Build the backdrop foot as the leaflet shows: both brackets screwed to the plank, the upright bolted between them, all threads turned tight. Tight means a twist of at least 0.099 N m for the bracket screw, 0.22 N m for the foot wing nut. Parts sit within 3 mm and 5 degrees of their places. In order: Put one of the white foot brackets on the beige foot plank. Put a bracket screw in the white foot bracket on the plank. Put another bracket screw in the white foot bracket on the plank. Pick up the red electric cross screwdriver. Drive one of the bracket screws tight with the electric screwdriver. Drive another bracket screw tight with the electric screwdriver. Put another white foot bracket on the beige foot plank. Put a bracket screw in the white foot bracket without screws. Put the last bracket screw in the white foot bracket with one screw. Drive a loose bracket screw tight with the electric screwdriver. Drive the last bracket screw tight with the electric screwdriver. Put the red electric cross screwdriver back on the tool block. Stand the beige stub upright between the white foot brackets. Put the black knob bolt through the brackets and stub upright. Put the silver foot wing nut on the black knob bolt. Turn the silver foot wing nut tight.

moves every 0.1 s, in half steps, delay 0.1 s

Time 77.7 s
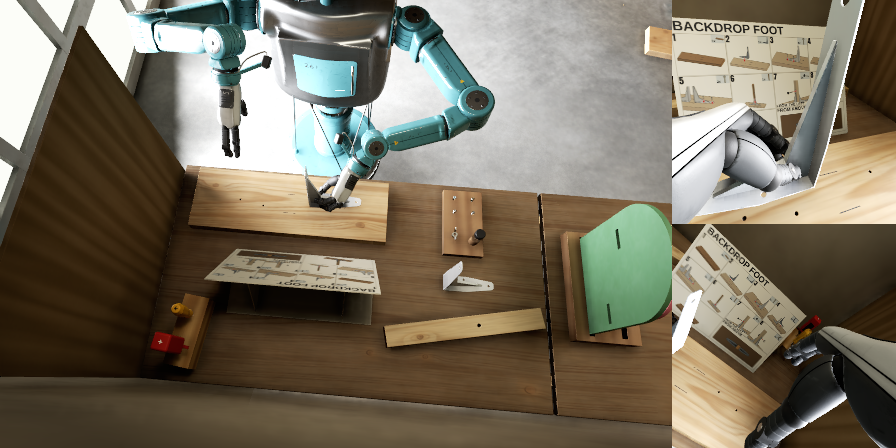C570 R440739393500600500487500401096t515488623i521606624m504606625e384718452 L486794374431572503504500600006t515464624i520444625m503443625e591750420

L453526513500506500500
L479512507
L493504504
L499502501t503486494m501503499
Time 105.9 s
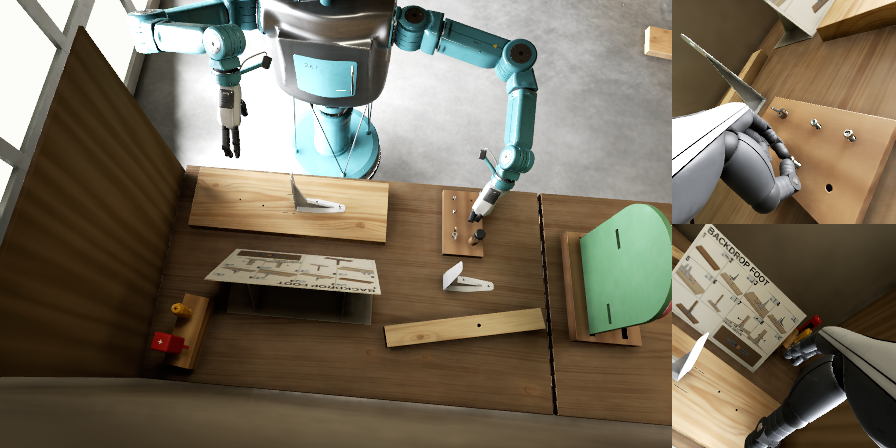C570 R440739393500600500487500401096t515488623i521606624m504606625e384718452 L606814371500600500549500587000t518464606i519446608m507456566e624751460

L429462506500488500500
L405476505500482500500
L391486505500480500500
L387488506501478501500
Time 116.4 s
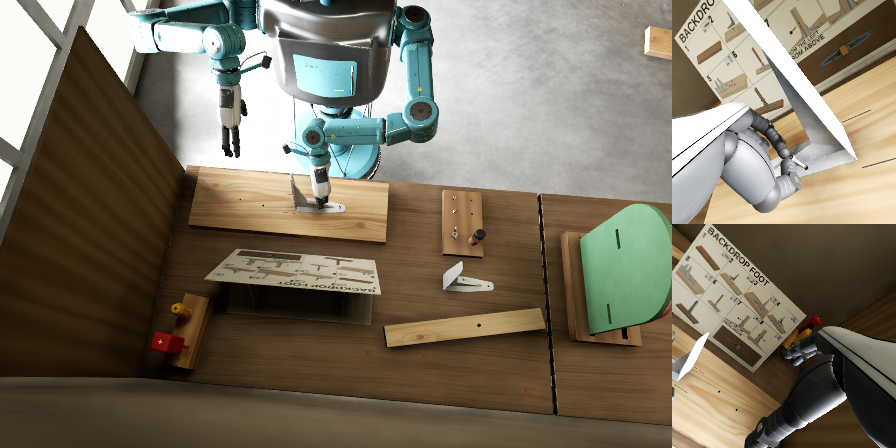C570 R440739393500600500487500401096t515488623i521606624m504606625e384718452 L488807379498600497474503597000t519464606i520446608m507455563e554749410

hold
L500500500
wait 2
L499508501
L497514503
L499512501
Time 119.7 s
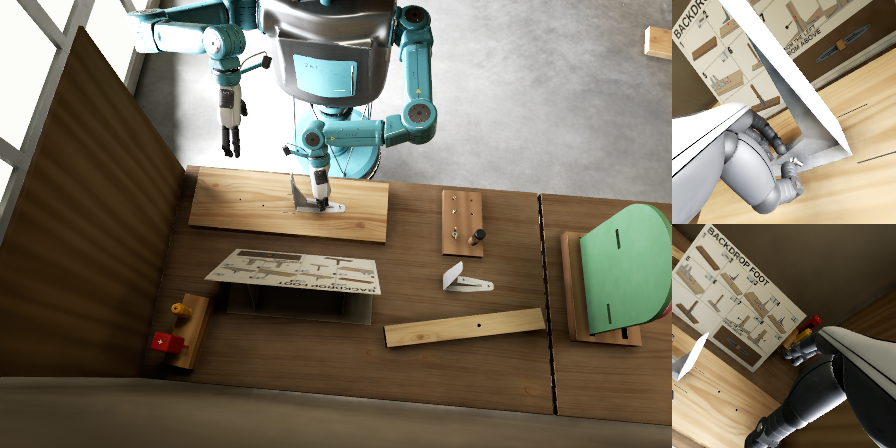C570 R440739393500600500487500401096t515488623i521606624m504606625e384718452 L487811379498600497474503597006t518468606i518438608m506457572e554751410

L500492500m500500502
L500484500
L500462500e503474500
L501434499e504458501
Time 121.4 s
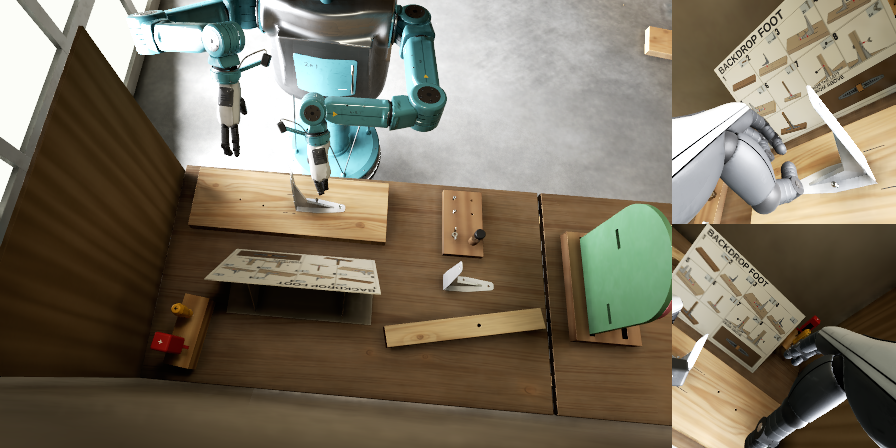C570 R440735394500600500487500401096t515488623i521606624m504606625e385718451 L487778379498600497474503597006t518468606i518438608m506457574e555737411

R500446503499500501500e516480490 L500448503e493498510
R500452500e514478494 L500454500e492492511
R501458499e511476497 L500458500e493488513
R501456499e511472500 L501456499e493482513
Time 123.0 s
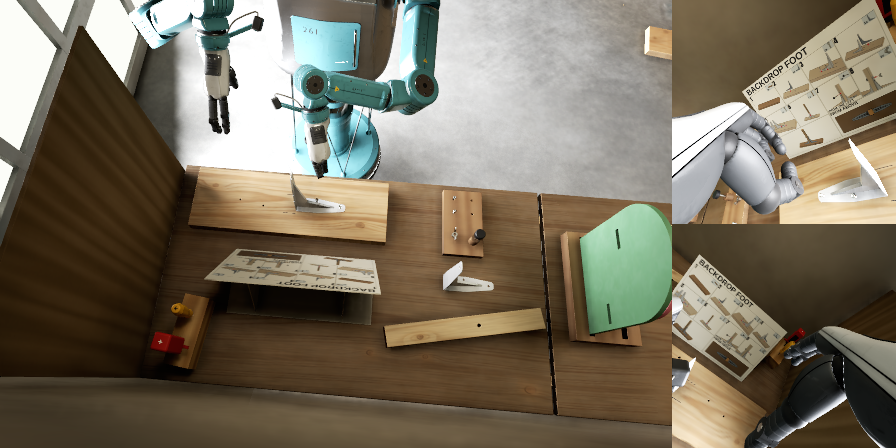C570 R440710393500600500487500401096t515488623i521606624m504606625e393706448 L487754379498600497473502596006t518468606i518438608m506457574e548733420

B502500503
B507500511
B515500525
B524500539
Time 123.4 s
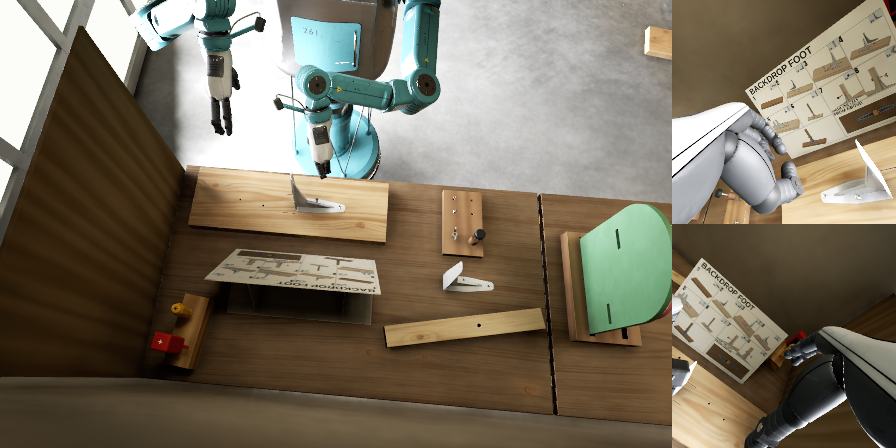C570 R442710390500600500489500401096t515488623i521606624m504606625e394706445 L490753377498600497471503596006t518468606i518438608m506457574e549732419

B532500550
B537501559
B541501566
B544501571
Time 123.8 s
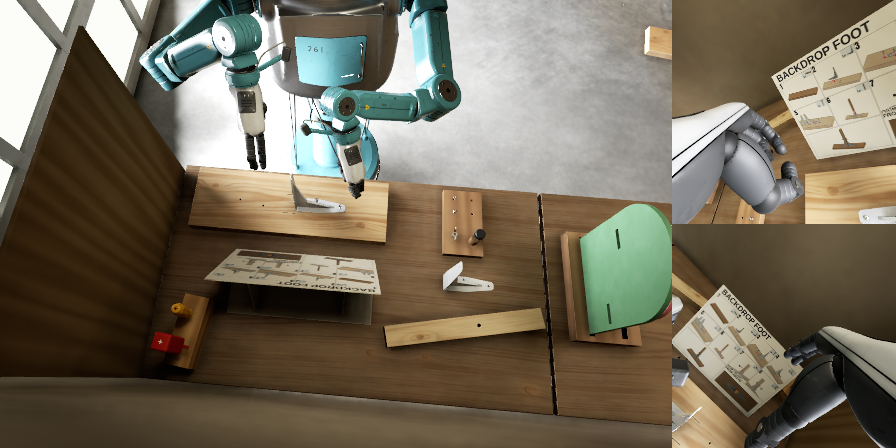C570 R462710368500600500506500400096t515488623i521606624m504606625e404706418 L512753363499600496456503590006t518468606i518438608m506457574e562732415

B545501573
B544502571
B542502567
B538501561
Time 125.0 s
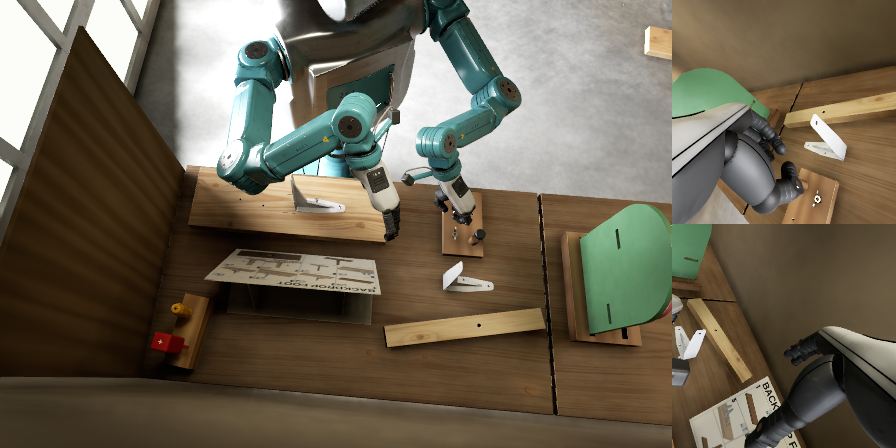C570 R522710333500600500543500410096t515488623i521606624m504606625e453706353 L570753347500600496425503566006t518468606i518438608m506457574e598732414

hold
R476512485499504504500t500505501i500495501m500494500e470496502
R449526469497510508500t500511501i500489501m500489500e442488504
R429536458497514508500t500511501i500488501m500488500e425486510 Le501500501
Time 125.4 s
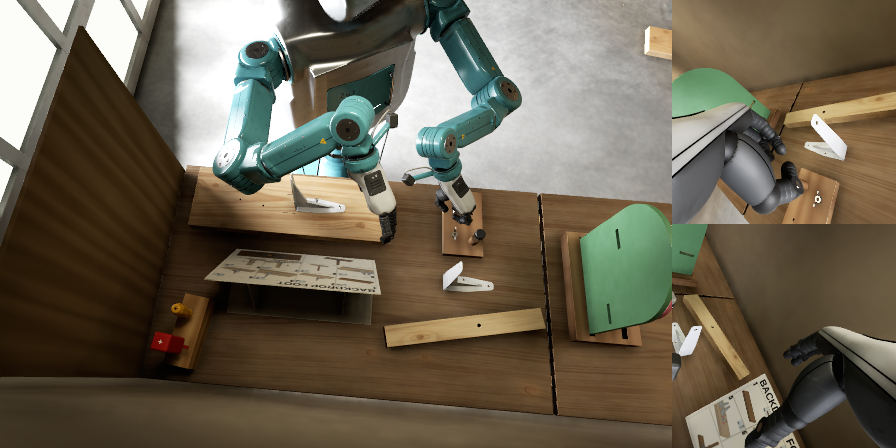C570 R519712330498600499541500409096t515491624i521602625m504603625e451706353 L570753346500600496425502566006t518468606i518438608m506457574e598732414

R421542452497514511500t500513500i500488500m500488500e425492513
R416546448496516513500t500503500i500499500m500499500e435506512
R416546448496516513500t500514501i500492501m500495500
R416546448496516513500t500503500i500497500m500496500
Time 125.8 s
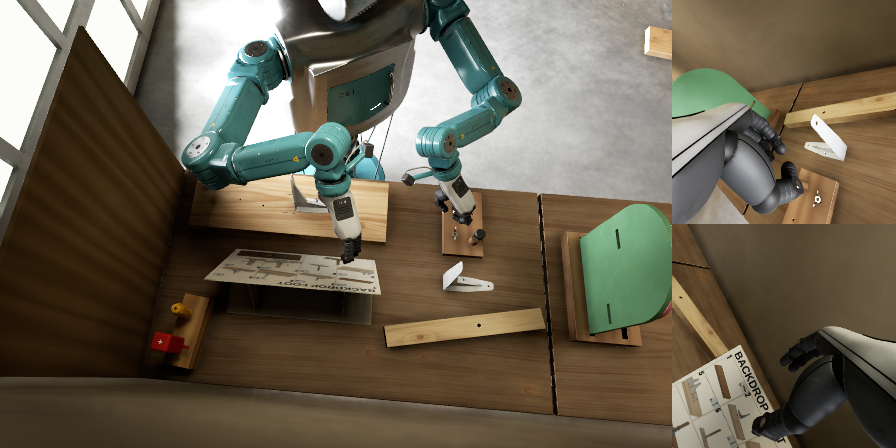C570 R501721320489599497530501405075t515502624i521592626m504593625e436705355 L570753346500600496425503566006t518468606i518438608m506457574e598732414

R416544448496516513500t500510500i500494500m500496500
R416544448497516514500t501519498i500489499m500493499
R416544448497516514500t500499500i500501500m500499500
R416546448496516513500t500493500
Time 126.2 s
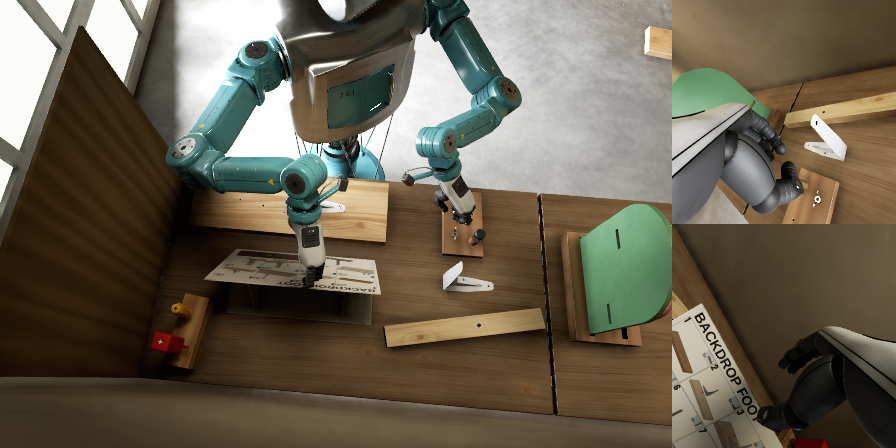C570 R483731309479598497519501402051t516518624i521582626m504586625e425710358 L570753346500600496425503566006t518468606i518438608m506457574e598732414

R416546448496516513500i500506500
R416546448494516514500
R416546448494516514500e472510514
R416544448496516513500
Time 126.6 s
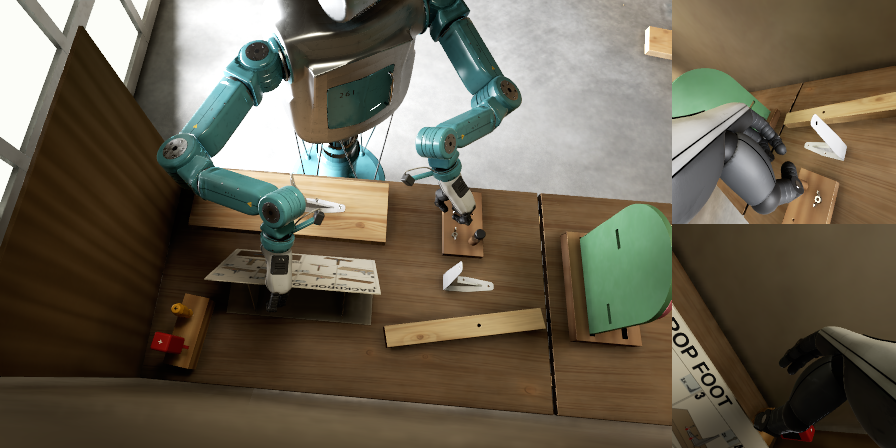C570 R464741297469595497507500400065t515507625i521587626m504588625e418715360 L570753346500600496425503566006t518468606i518438608m506457574e598732414

R416544448496516513500
R416546448496516513500
R418546447494516514500
R418546447494516514500
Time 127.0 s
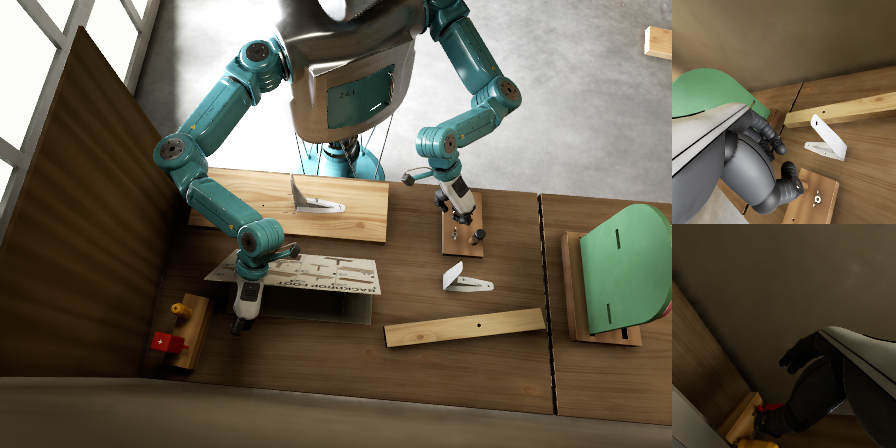C570 R445750286460592500495497400066t515507625i521587626m504588625e415717362 L570753346500600496425503566006t518468606i518438608m506457574e598732414

R418546447496516513500
R418544447497514514500
R422542448499512518500
R435532455503508525500
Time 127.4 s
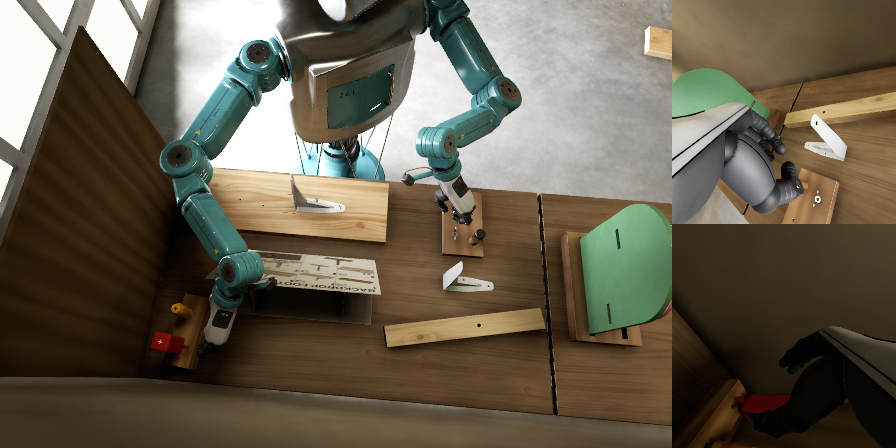C570 R427760275451587503484494401066t515507625i521587626m504588625e417721361 L570753346500600496425503566006t518468606i518438608m506457574e598732414

R452524461510504530500
R466514469514500531500
R476508476514498528500
R489502486506498517500
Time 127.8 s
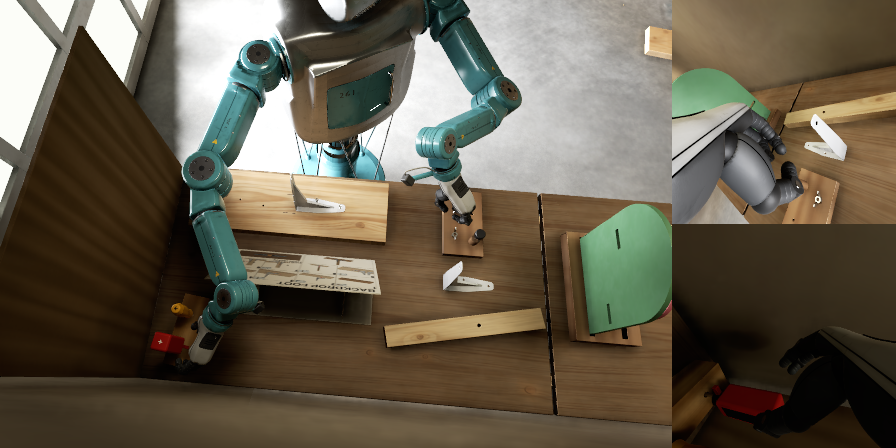C570 R415764268434574512482499402066t515507625i521587626m504588625e428724356 L570753346500600496425503566006t518468606i518438608m506457574e598732414

R499500496
R501500501500500500500
hold
hold
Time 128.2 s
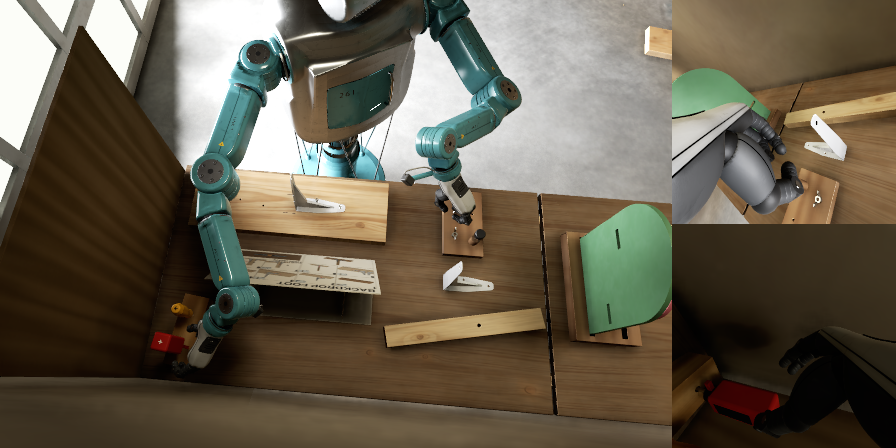C570 R414764267431571513482500402066t515507625i521587626m504588625e433724355 L570753346500600496425503566006t518468606i518438608m506457574e598732414

R482516499500502500500t500502500i500498500m500497500
R459534502499504501500t500503500i500499500m500499500
R451544504500504500500t500513500i500492500m500495500
R453542507500504500500t500502500i500497500m500497500
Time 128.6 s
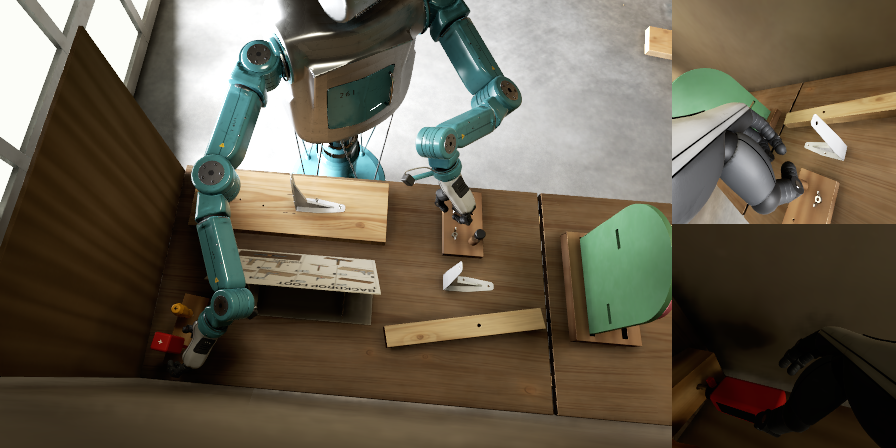C570 R409769267430570514480500402062t515509625i521586626m504586625e433726355 L570753346500600496425503566006t518468606i518438608m506457574e598732414

R459540507t500510499i500493499m500495499
R462536507t500496500i500502500m500499500
R469532506i500502500m500501500
R476526504
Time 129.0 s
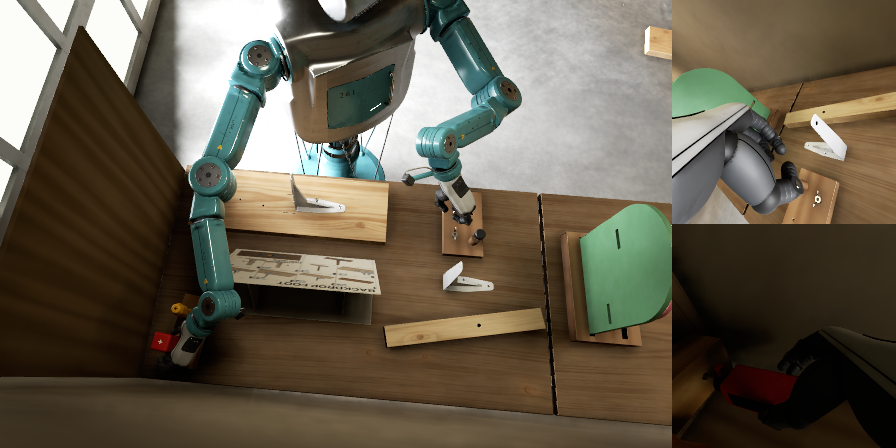C570 R400777269431570515479500402052t515515625i521581625m504582625e430730356 L570753346500600496425503566006t518468606i518438608m506457574e598732414

R486514503m500501500
hold
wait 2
Rt500504500i500495500m500495500
hold
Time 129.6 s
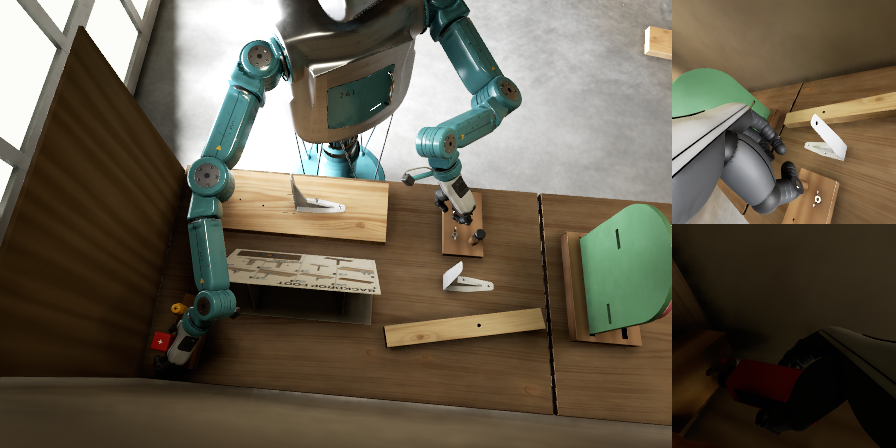C570 R398780269431571515479500402057t515511625i521583626m504583625e429731357 L570753346500600496425503566006t518468606i518438608m506457574e598732414

Rt500504500i500495500m500495500
Rt500504500i500495500m500495500
Rt500504500i500495500m500495500
Rt500504500i500495500m500495500
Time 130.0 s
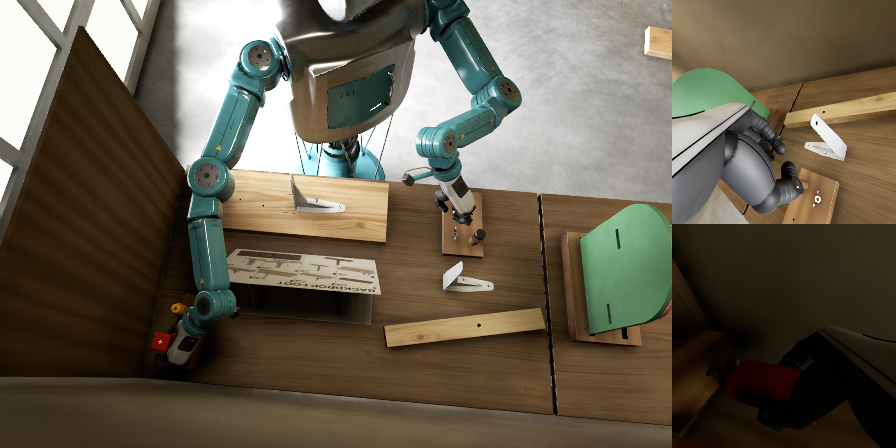C570 R398780269431571515479500402048t515515625i521577626m504578625e429731357 L570753346500600496425503566006t518468606i518438608m506457574e598732414

Rt500505500i500494500m500495500
Rt500500499i500494500m500495500
Ri500497500m500495500
Rt501513498i500493498m500497499
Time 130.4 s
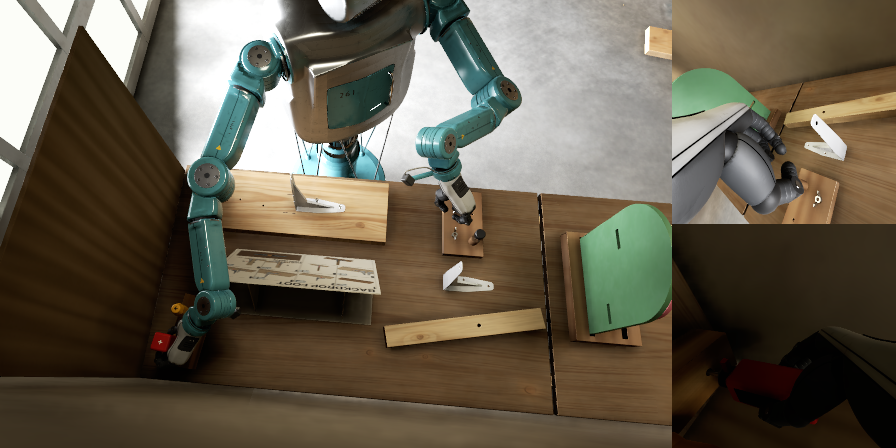C570 R398780269431571515479500402040t515517625i521572626m504572625e429731357 L570753346500600496425503566006t518468606i518438608m506457574e598732414

Rt502527494i500487496m500495498
Rt503537490i499481494m500492497
Rt502534490
Ri499479493m500489496
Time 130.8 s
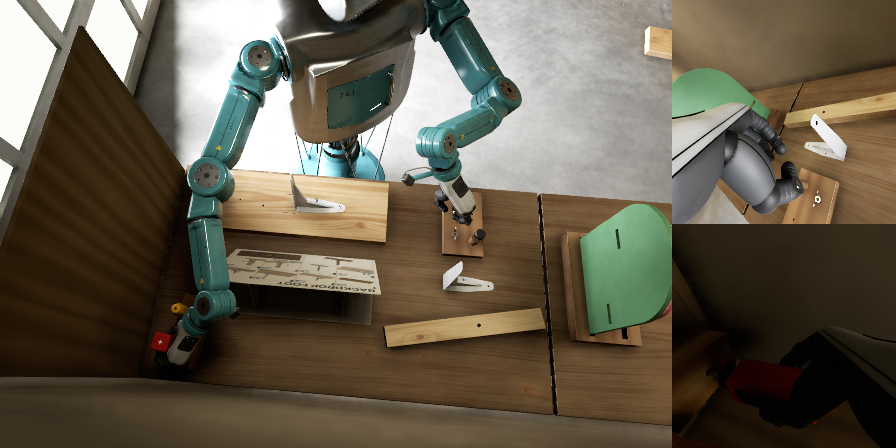C570 R398780269431571515479500402036t515520624i521570625m504571625e429731357 L570753346500600496425503566006t518468606i518438608m506457574e598732414

R500500500
hold
hold
hold
hold
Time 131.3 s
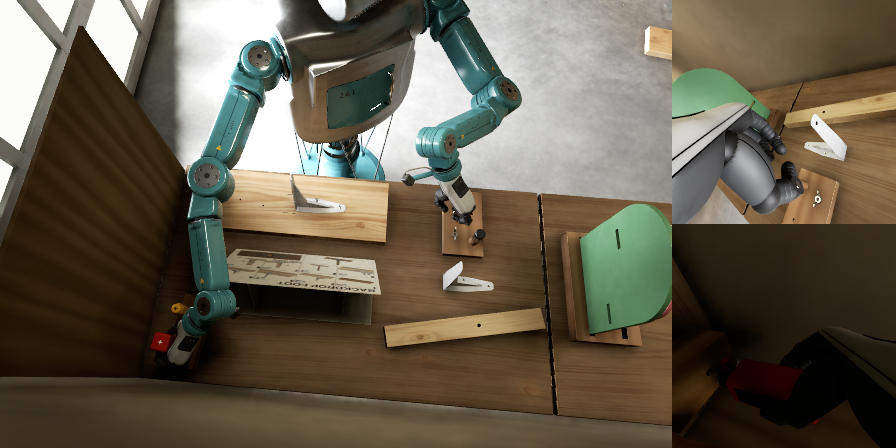C570 R398780269431571515479500402036t515520624i521570625m504571625e429731357 L570753346500600496425503566006t518468606i518438608m506457574e598732414

R499500501
hold
hold
hold
R500470500 L500500500500514500500e517492508
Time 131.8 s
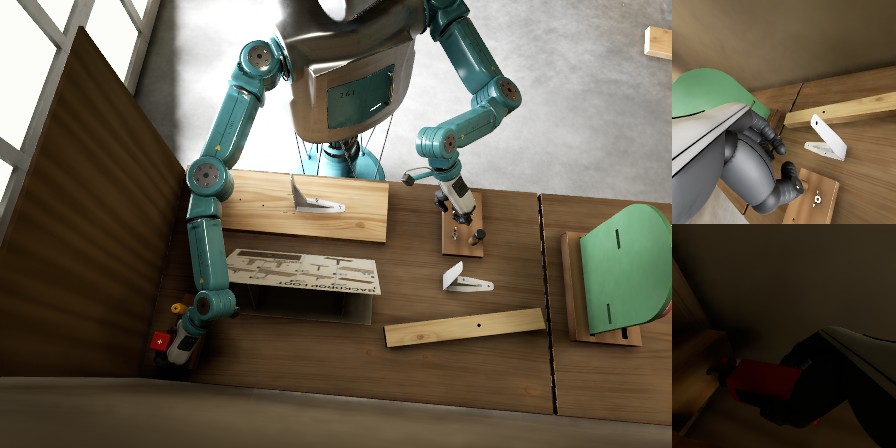C570 R397780269431571515479500402036t515520624i521570625m504571625e428731357 L570753346500600496425503566006t518468606i518438608m506457574e598732414

R500440500 L500500500500530500500e534484517
R499420501 L501498501500538500500
R501414504e483458503 L501500501500538500500
R509410506 L500500500500538500500
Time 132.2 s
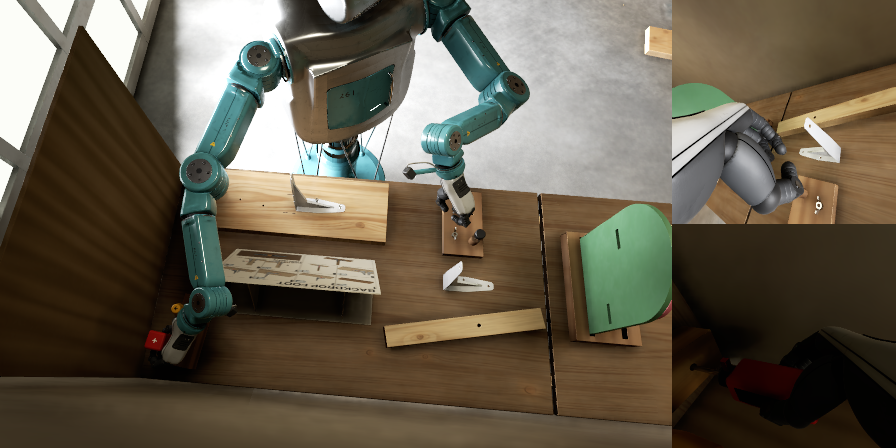C570 R397770269431571515479500402036t515520624i521570625m504571625e425727357 L570753346500600496438503579006t518468606i518438608m506457574e604730416

R518408510 L501500501501538501500
R538408518 L501500501501534501500
R552406527 L501502501499528501500
R561406529 L500500500499516501500
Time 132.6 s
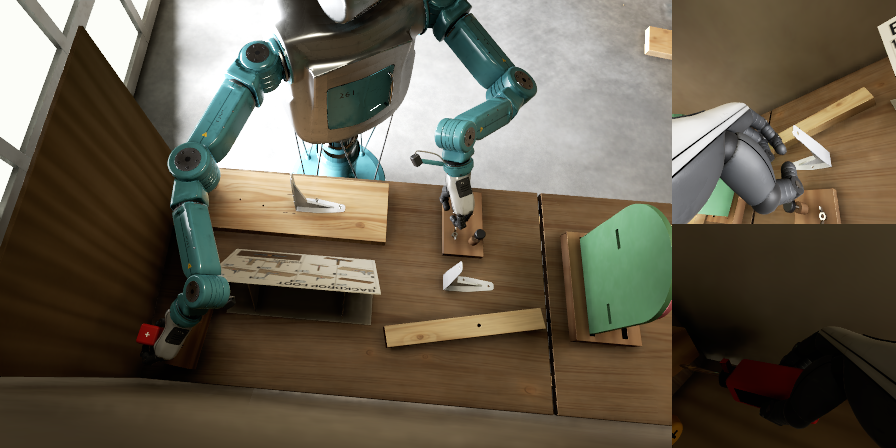C570 R402751272431571515479500402036t515520624i521570625m504571625e422718359 L570753346499600497462502592006t518468606i518438608m506457574e609731420

R561408529
R562408528
R560410528e523458494
R550426524e523462497
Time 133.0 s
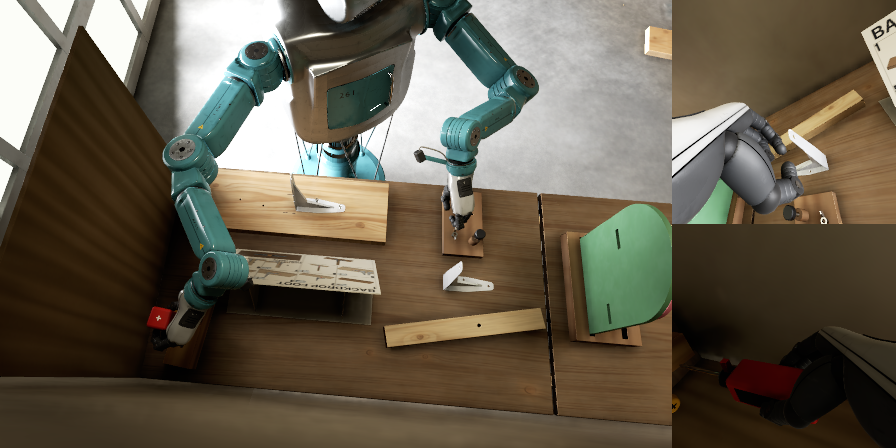C570 R414731278431571515479500402036t515520624i521570625m504571625e423711359 L570753346498600497469502595006t518468606i518438608m506457574e610732421

R535448515e521476496
R518474507e514486497
hold
hold
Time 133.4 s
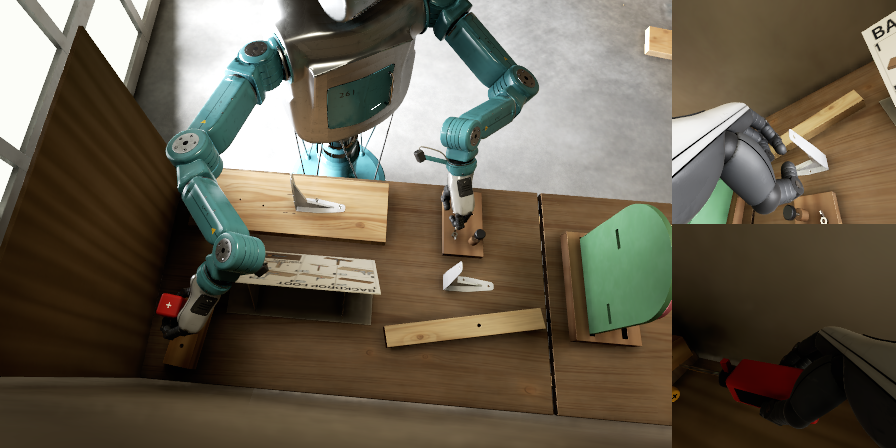C570 R422719281431571515479500402036t515520625i521570625m504571625e426706358 L570753346498600497468502595006t518468606i518438608m506457574e610732422

hold
B499500499
B493503496
B482508491
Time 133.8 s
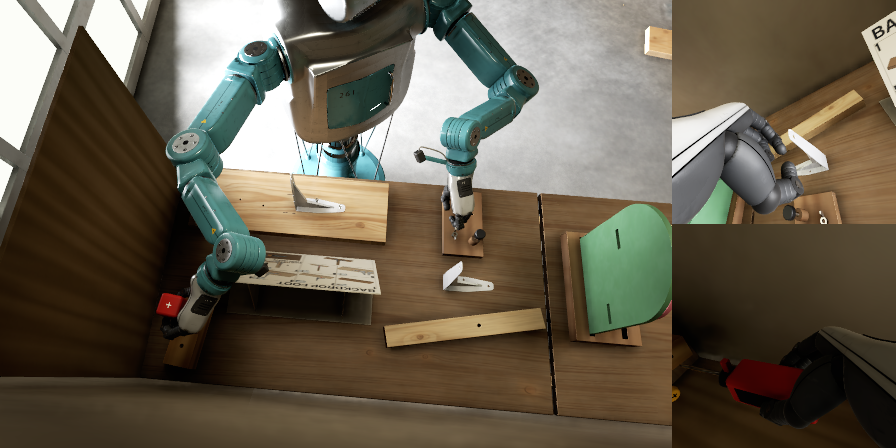C570 R422720282431571515479500402036t515520625i521570625m504571625e426706358 L570753346498600497468502595006t518468606i518438608m506457574e610732422

B471514485
B460520479
B452524474
B448526472
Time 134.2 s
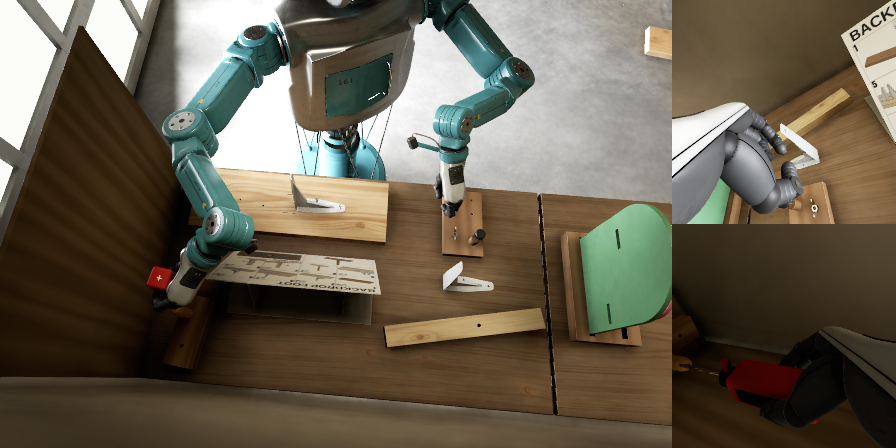C570 R414720298431570518474500403036t515520624i521570625m504571625e422705375 L564753356498600497473502596006t518468606i518438608m506457574e608732430

B446526471
B447526472
B451524474
B458521477
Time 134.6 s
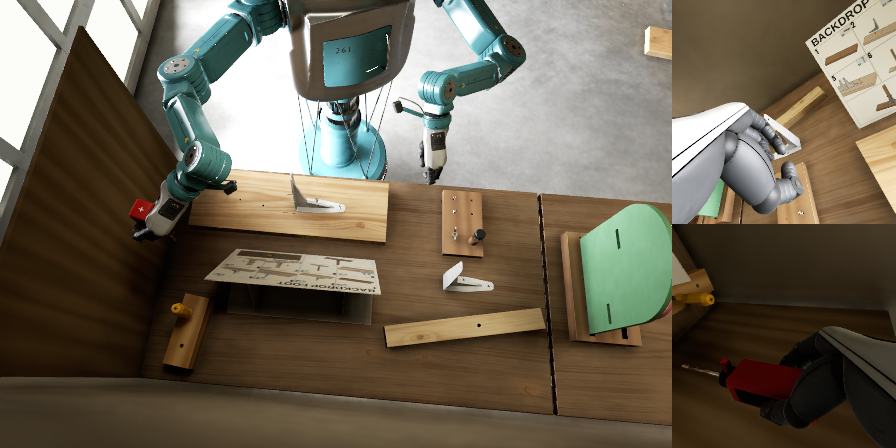C570 R400720334433571524466500406036t515520625i521570625m504571625e415706409 L555753378498600497481502598006t518468606i518438608m506457574e605732447

B467516481
B477511487
B489505494
hold
